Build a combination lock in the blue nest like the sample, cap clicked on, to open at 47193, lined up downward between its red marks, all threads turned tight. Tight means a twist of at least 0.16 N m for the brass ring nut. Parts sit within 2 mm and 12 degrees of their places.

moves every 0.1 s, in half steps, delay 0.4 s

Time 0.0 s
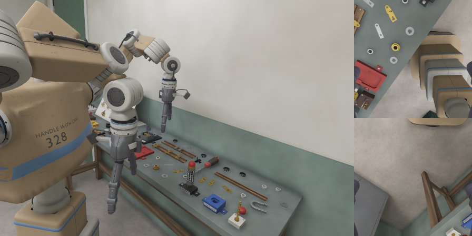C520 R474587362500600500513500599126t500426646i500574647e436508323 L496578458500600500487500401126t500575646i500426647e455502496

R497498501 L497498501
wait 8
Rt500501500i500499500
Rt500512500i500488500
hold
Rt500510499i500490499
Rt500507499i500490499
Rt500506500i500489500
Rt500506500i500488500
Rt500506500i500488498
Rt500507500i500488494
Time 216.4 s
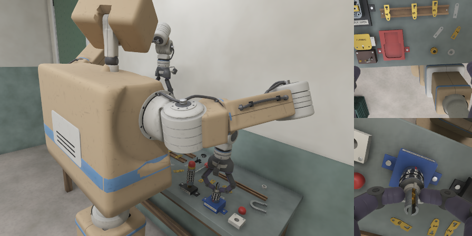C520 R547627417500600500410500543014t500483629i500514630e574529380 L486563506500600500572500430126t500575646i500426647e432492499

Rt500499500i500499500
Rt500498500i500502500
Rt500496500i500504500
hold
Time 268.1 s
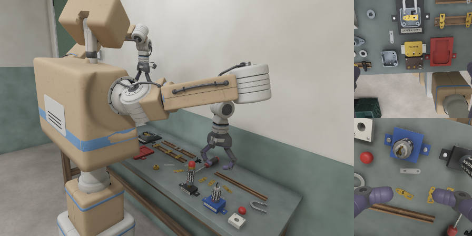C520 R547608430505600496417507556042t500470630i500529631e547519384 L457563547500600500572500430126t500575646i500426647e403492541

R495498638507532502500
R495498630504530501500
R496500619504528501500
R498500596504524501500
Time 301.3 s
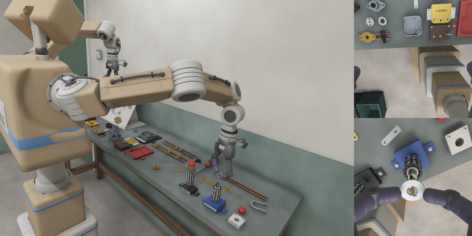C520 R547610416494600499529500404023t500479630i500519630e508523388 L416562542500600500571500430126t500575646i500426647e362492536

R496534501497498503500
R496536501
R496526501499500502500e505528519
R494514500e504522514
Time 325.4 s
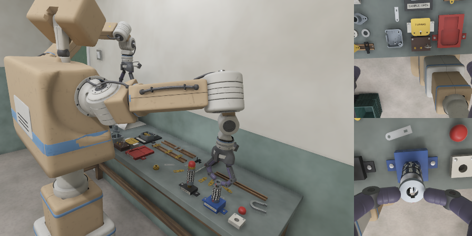C520 R548618416500600500564500423024t500478630i500519631e529525370 L437563537500600500572500431126t500575646i500426647e383492531

hold
Rt500506497
hold
hold
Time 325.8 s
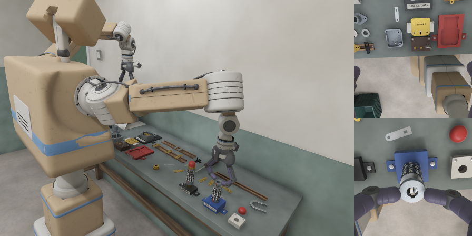C520 R548618416500600500564500423024t500479629i500519631e529525371 L437562537500600500572500431126t500575646i500426647e383492531

R496496499
R496492499
hold
hold
hold
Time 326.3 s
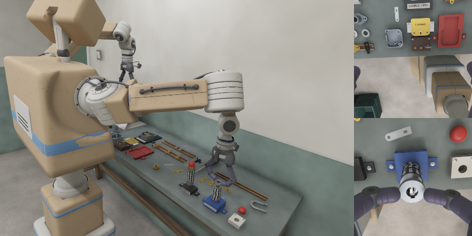C520 R548618416500600500564500423024t500478629i500519631e529525371 L437563537500600500572500431126t500575646i500426647e383492531

hold
hold
R498498501494498500500
R497500503488498501500
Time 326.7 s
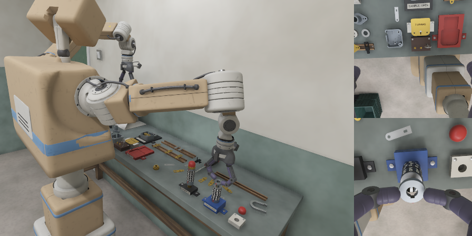C520 R548617416500600500564500423024t500478630i500519631e529525370 L437562537500600500572500431126t500575646i500426647e383492531

hold
R498498501
hold
R498498501
R496496501
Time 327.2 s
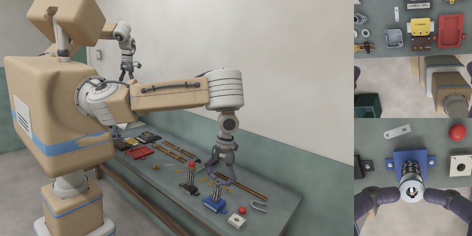C520 R548618416499600495565497424024t500478630i500519631e529525374 L437562537500600500572500431126t500575646i500426647e383492531

R494496502
R494496500
R495498497t500505499i500492497
R499496496t500499503i500507504
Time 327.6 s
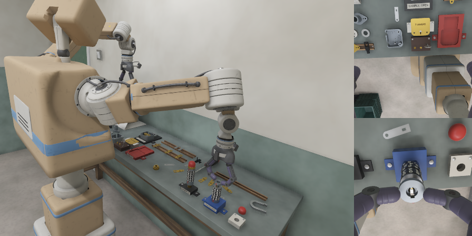C520 R548618416499600495565497424024t500478630i500519631e529525375 L437562537500600500572500430126t500575646i500426647e383492531

R499496498
hold
hold
hold
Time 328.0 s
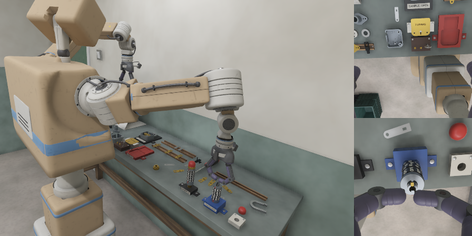C520 R548618416499600495565497424006t500485627i500508626e529525375 L437563537500600500572500431126t500575646i500426647e383492531

Rt500497500i500504500
Rt500497500
hold
hold
hold
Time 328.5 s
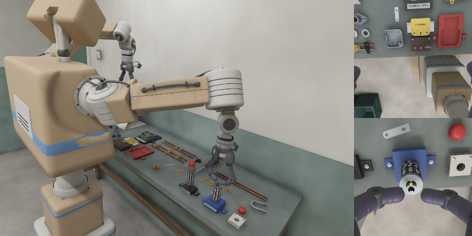C520 R548618416499600495565497424017t500483630i500516630e529525375 L437563537500600500572500431126t500575646i500426647e383492531

hold
R496476499t500491502i500509501
R491456504
R468452527500496500500t500493501i500507500
R441462553502490499500t500498499
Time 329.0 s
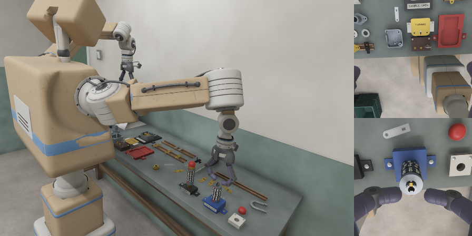C520 R548618416499600495565497424023t500480630i500520630e529525375 L437562537500600500572500431126t500575646i500426647e383492531

R420478573502486499500
R409490586502486501500t500500499
R407496586501486502500e496484586
R403498589502484501500e489484594
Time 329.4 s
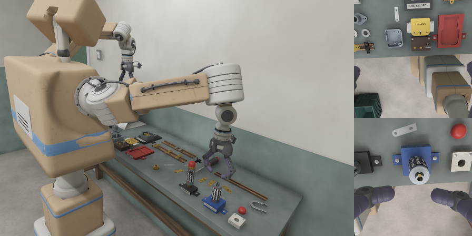C520 R544610420500600495566497425040t500471632i500528631e528522375 L437562537500600500572500431126t500575646i500426647e383492531

R403498587502484501500
R403498587502484501500
R403498587504484501500
R405498587504484501500
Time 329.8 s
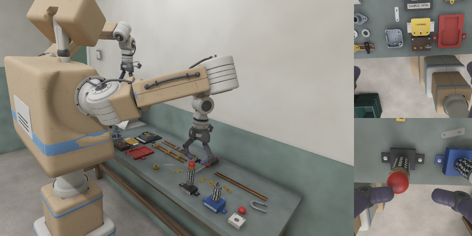C520 R526609438500600496574497433040t500471630i500528630e528518389 L437563537500600500572500431126t500575646i500426647e383492531

R407502586502484501500
R410512583502486501500
R426540567504488501500e453526581
R446568547504490501500
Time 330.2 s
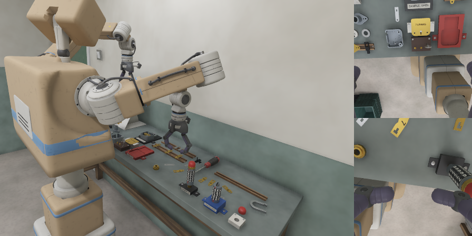C520 R506609457501600498581498442040t500471630i500528630e523516410 L437563537500600500572500431126t500575646i500426647e383492531

R471582524
R490584509
R499570498
R501548496
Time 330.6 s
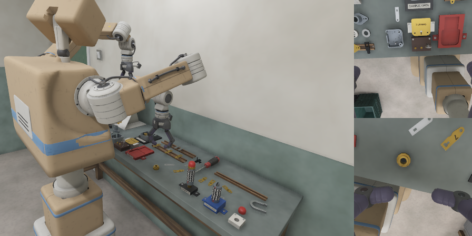C520 R488615473500600499587499450040t500471630i500528630e513519430 L437563538500600500572500431126t500575646i500426647e383492531

R501524496
hold
hold
hold
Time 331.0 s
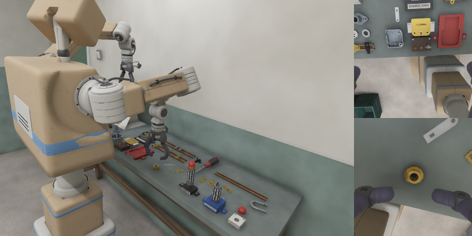C520 R486631475500600499587500451040t500471630i500528630e510531437 L437563538500600500572500431126t500575646i500426647e383492531

hold
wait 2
R501498496
hold
hold
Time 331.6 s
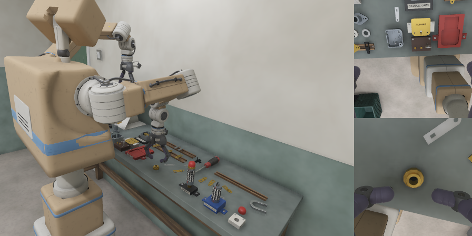C520 R486634475500600500587500451040t500471630i500528630e510533437 L437563538500600500572500431126t500575646i500426647e383492531

hold
R499516496500498500500
R499536496500494500500
R499544496
R499540496
R499530498
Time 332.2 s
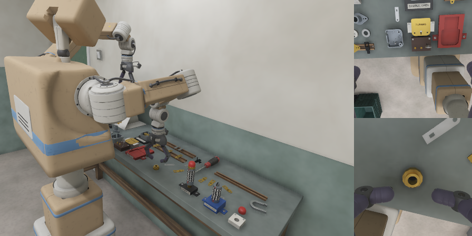C520 R486634475500600500587500451040t500471630i500528630e510533437 L437563538500600500572500431126t500575646i500426647e383492531

R499518498
hold
hold
Rt500505500i500496501
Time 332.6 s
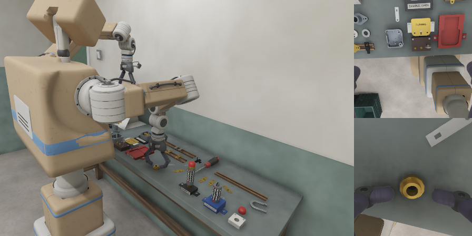C520 R486642475500600500589500454040t500471630i500528630e509539438 L437563538500600500572500431126t500575646i500426647e383492531

hold
Ri500495500
Rt500503500i500495500
Ri500495500
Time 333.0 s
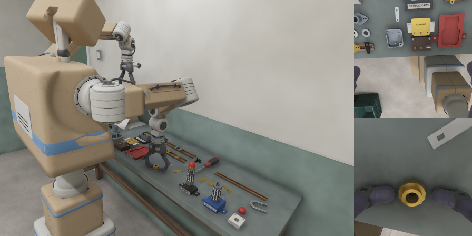C520 R486645475500600500589500454040t500471630i500528630e509541438 L437563538500600500572500431126t500575646i500426647e383492531

Rt500502500i500496500
Rt500503500i500500501
Rt500499500i500498500
Rt500501499i500495498
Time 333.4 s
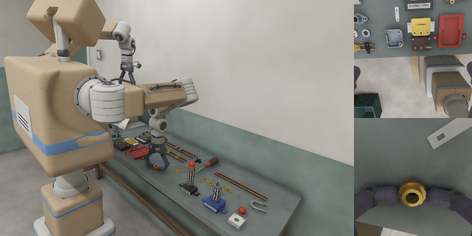C520 R486645475500600500589500454029t500477630i500523630e509541438 L437563538500600500572500431126t500575646i500426647e383492531

hold
Rt500503499i500495498
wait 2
R499474498
R499446498i500495499
R498418499
R497402497
R499394496
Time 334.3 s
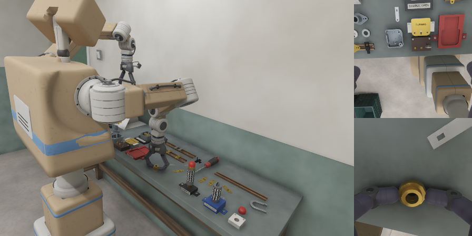C520 R486645475500600500589500454026t500477629i500520630e509541438 L437563538500600500572500431126t500575646i500426647e383492531

R501392496
R506392492
R516394481
R542416456e520442441
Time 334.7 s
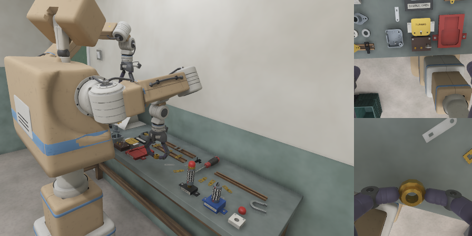C520 R486627475500600501589500454026t500477630i500520630e511531436 L437563538500600500572500431126t500575646i500426647e383492531

R571440430498502501500
R591470412
R599490404498504501500
R600498401
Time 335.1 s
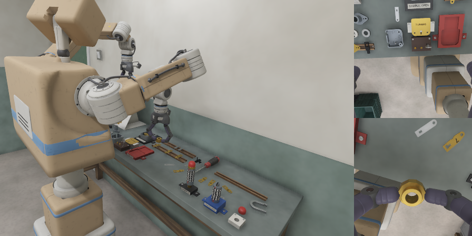C520 R489605472500600501589500454026t500477630i500520630e512516429 L437563538500600500572500431126t500575646i500426647e383492531

R602498399499502498500
R600496401499502498500e518510396
R602496401498504499500
R601496403498504499500
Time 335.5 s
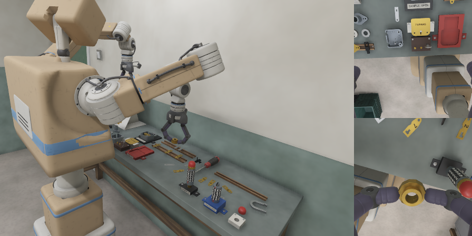C520 R509600454500600500588501452026t500477630i500520630e521511408 L437563537500600500572500431126t500575646i500426647e383492531

R597500406
R582518419499502498500
R566534435
R539544461497502497500
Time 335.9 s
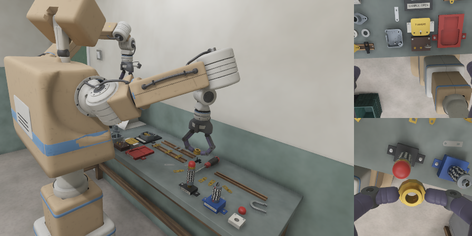C520 R531600432499600500587501450026t500477630i500520630e526514384 L437562537500600500572500431126t500575646i500426647e383492531

R511542487
R500526500
R496506501
hold
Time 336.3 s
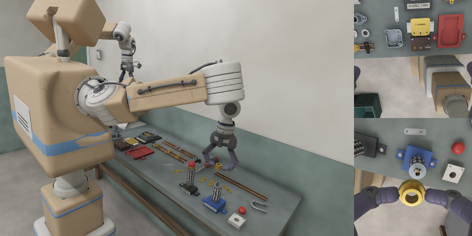C520 R547605417499600501586501449026t500477630i500520630e527520370 L437562537500600500572500431126t500575646i500426647e383492531

hold
hold
hold
hold
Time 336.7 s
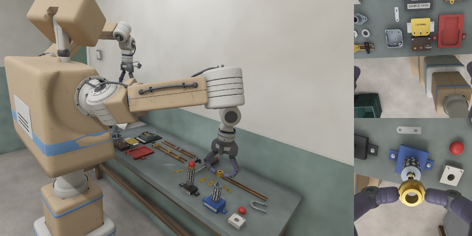C520 R548610416500600499586500449026t500477630i500520630e528523370 L437563537500600500572500431126t500575646i500426647e383492531

hold
hold
R495496503
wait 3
R496514499
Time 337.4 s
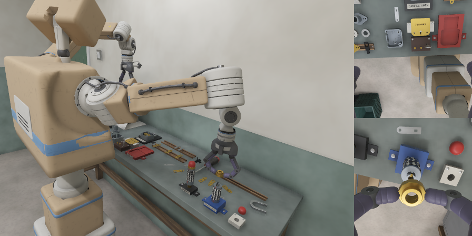C520 R548610416500600500586499449026t500477630i500520630e528523370 L437563537500600500572500431126t500575646i500426647e383492531

R496532499e504510509
R497536497e504510509
R498528499502500499500
R496514499
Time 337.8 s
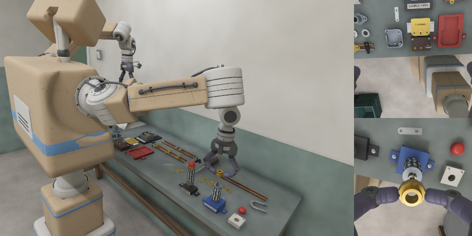C520 R548610417500600500586499449026t500477630i500520630e528523370 L437562537500600500572500431126t500575646i500426647e383492531

R496504499
R496500499500500500500
R498500501
Rt500504499i500495498
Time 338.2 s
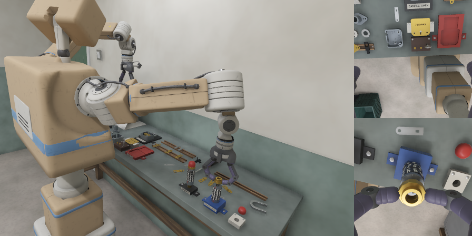C520 R548618416500600500586500449026t500477630i500520630e529525371 L437563537500600500572500431126t500575646i500426647e383492531

hold
R496498499
hold
hold
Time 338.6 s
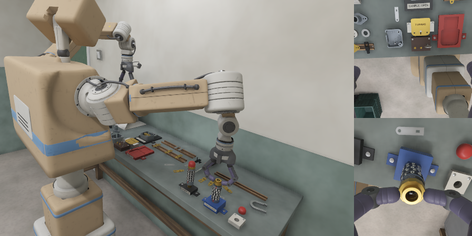C520 R548619416500600500586500449024t500478629i500519630e529526371 L437562537500600500572500431126t500575646i500426647e383492531

R498500501
R498502501500508500500
R496502499500548500500
R496500499500590500500
R496500499500614500500
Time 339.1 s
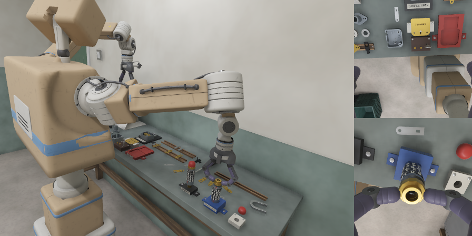C520 R548619416500600500586500449024t500478629i500519630e529526371 L437563537500600500572500431126t500575646i500426647e383492531

R496500499500618500500
R496500499498620501500e503506503
R496500499498618501500
R496500499500620500500
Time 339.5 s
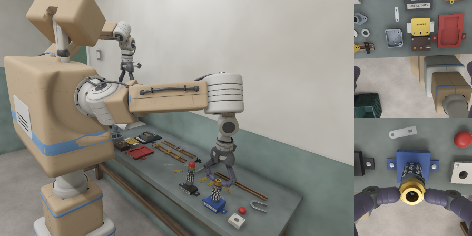C520 R548619416500600501565500424024t500478629i500519630e529527371 L437563537500600500572500431126t500575646i500426647e383492531

R496502499500620500500
R496500499500618500500e502506506
R498500499498620501500
R498500501500618500500
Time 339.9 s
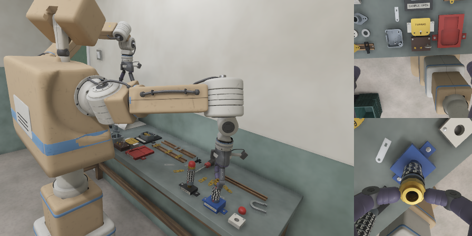C520 R547619417500600500485500401024t500478629i500519630e529529370 L437562537500600500572500431126t500575646i500426647e383492531

R496500501500616500500
R496500499501618502500
R498500499501620502500e502502506
R498502501500620500500e501490510
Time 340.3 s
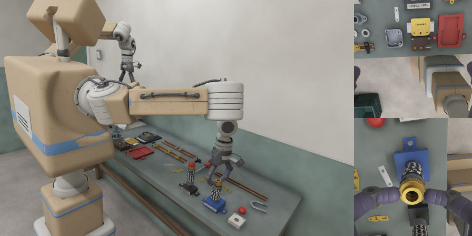C520 R547619417500600500415500448024t500478629i500519630e529530370 L437563537500600500572500431126t500575646i500426647e383492531

R496500501498618501500
R498500499500620500500
R498500499500620500500
R498500499501618502500e501496510
